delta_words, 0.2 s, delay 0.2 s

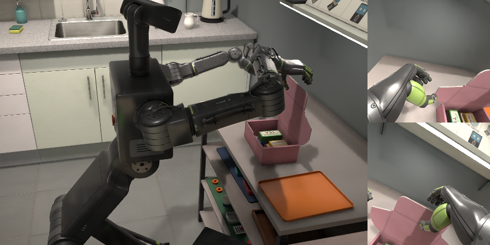R 435 602 1390, 35 89 28, 90 -41 17, 58, tips 15 10 125, 21 83 125, 4 83 125, -13 84 122, -28 85 109. L 402 707 1586, 36 60 -71, -89 0 -45, 36, tips 15 -21 125, 20 -72 126, 4 -72 125, -13 -73 122, -27 -75 109. Base. Camera 897, 1 49 87, 100 -2 0

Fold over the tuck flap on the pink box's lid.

R right 0 tipaway 0 open 1t500500500i500501500m500500500r500500500 L down 7 near 1 close 1t500500500i500500500m500500501r500500500l500500500 B500500500
